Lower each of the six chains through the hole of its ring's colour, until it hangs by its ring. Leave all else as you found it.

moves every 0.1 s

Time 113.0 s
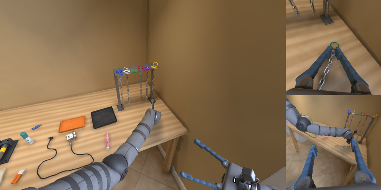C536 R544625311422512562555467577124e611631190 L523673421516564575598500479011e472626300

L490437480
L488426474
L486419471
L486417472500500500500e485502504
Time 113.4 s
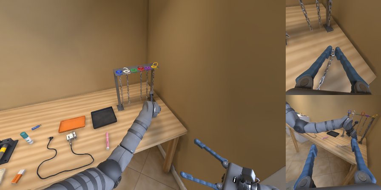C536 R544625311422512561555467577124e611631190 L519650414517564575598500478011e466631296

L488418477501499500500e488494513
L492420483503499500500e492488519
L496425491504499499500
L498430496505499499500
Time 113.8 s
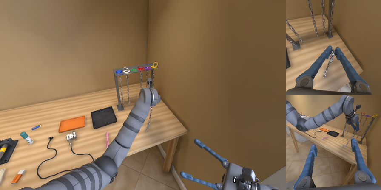C536 R544625311422512561555467577124e611631190 L516623407516561577598500479011e463629301

L499434499505499499500
L500434500505499499500
L500430501505499499500e504470527
L500426501505498499500e504465530
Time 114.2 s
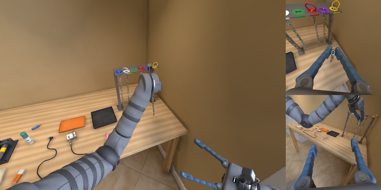C536 R544625311422513562555467577124e611631190 L516601407516557581598500480011e465621308

L499422502506498499500e503460531
L498421503505499499500e504456531
L494420507506499499500e504452530
L491420511505499499500e503449528
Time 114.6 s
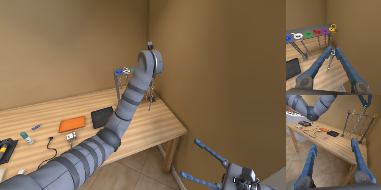C536 R544625311422513562555467577124e611631190 L515574408515551584598500482011e466606319

L488420516506499499500e502446526
L485419520506499499500e502444524
L481420525506499499500e501442520
L477420529506499499500e500439517
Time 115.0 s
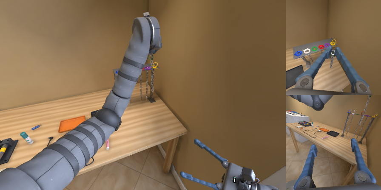C536 R544625311422513562555467577124e611631190 L510547415515546588599500483011e466587328

L473420534505499499500e499436514
L470422538505499499500e498432511
L468432540
L468445541e499442502
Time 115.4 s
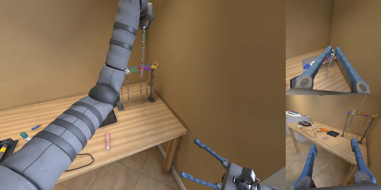C536 R544625311422513562555467577124e611631190 L502524425514543589599500485011e466564332

L469465539e502456499
L472482537
L476497533e500482498
L479504529e500490499
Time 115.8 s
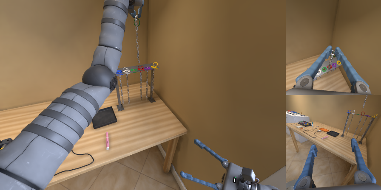C536 R544625311422513562555467577124e611631190 L490512440514542590599500484011e466550331

L483510523e500498500
L486515519
L489515514
L493512510
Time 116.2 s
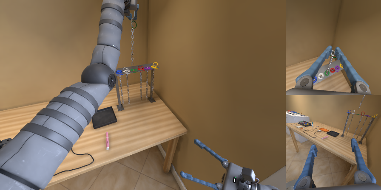C536 R544625311422513562555467577124e611631190 L485516447514541590599500484011e465549331

L496506505
hold
hold
hold
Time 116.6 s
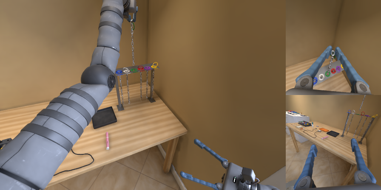C536 R544625311422513562555467577124e611631190 L484517448514541590599500485011e465550332

hold
hold
hold
hold
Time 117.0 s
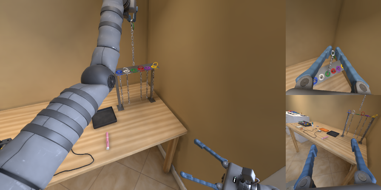C536 R544625311422513562555467577124e611631190 L484517448514541590599500485011e465550332

hold
hold
hold
hold
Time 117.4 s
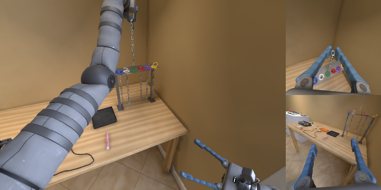C536 R544625311422513562555467577124e611631190 L484517448514541590599500485011e465550332

hold
hold
hold
hold
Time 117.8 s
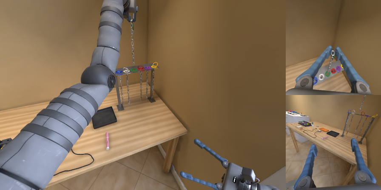C536 R544625311422513562555467577124e611631190 L484517448514541590599500485011e465550332

L500502500
L500505500
L500510500
L500513500
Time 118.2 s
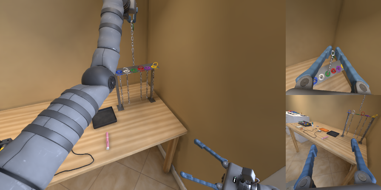C536 R544625311422513562555467577124e611631190 L484518448514541590599500485011e465552332

L500517500
L500520500
L500524500499500500500
L500529500497500500500
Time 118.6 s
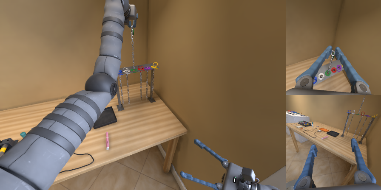C536 R544625311422513562555467577124e611631190 L484525448514541590599500485011e465558332

L500539500494500501500
L500549499491500502500
L500559499488500502500
L500564499486500502500e495521500
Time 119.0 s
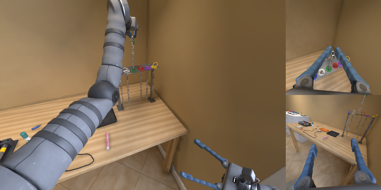C536 R544625311422513562555467577124e611631190 L484540448513549586599500485011e466566332

L499566499486500502500
L498567499487500502500
L497565499489500502500
L496561499493500501500
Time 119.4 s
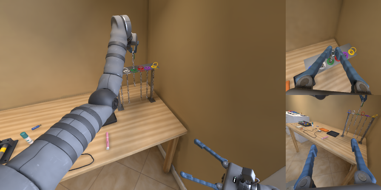C536 R544625311422513562555467577124e611631190 L484563447512562578599500485011e464573331

L496554495
L497546492498500500500
L500536490e498535491
L502528491
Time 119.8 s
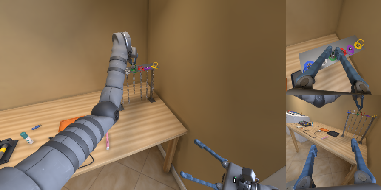C536 R544625311422513562555467577124e611631190 L483578446512564576599500485011e464586329

L503520494
L502513497
L502507499
hold
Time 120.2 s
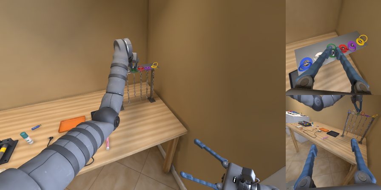C536 R544625311422513562555467577124e611631190 L484585444512564576599500485011e464591327

hold
hold
hold
L500500500500500500531
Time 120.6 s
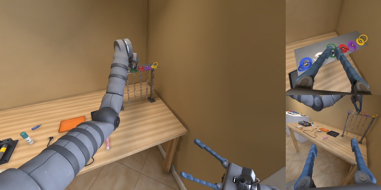C536 R544625311422513562555467577124e611631190 L484585444512565575599500485011e464591327

hold
hold
hold
hold
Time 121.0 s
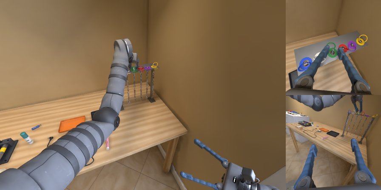C536 R544625311422513562555467577124e611631190 L484585444512565575599500485041e464591327

hold
hold
L500498498
L500495496
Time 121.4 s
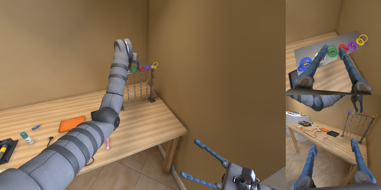C536 R544625311422513562555467577124e611631190 L484585444512565575599500485042e464591327

L499491489
L498487481
L495486468
L494485457
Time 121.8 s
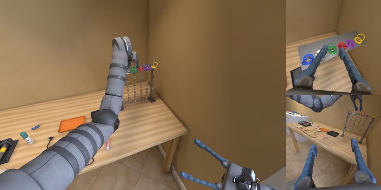C536 R544625311422512562555467577124e611631190 L483582438512564576599500485042e464594326

L491486447e482527492
L491488441e476527492
L490491441
L491493446
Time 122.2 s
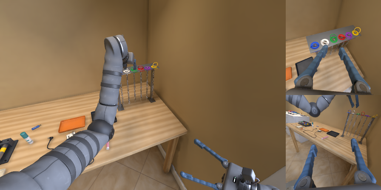C536 R544625311422512561555467577124e611631190 L480577419512563576599500485042e457603323

L494495458
L495496470
L498498484
L499499493
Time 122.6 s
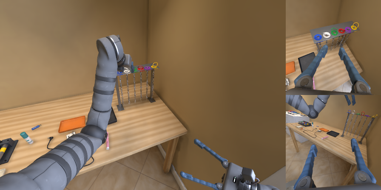C536 R544625311422512562555467577124e611631190 L478575407512564576599500485042e450607322

hold
hold
hold
hold
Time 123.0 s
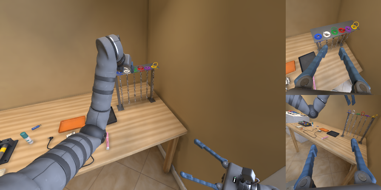C536 R544625311422513562555467577124e611631190 L478575407512564576599500485042e450606323

hold
hold
hold
hold
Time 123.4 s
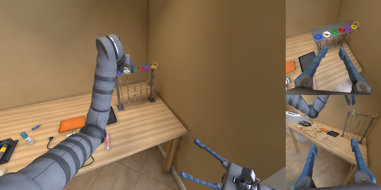C536 R544625311422513562555467577124e611631190 L478575407512565575599500485042e450606323

hold
hold
hold
hold
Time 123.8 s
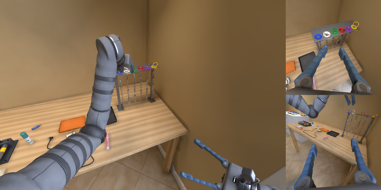C536 R544625311422513562555467577124e611631190 L478575407512565575599500485042e450606323

hold
hold
hold
hold
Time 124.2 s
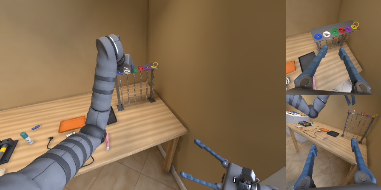C536 R544625311422513562555467577124e611631190 L478575407512565576599500485042e450606323

hold
hold
hold
hold
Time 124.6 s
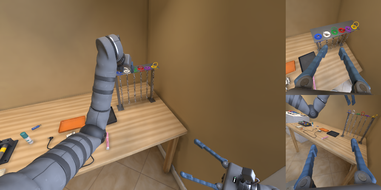C536 R544625311422513562555467577124e611631190 L478575407512565575599500485042e450606323

done
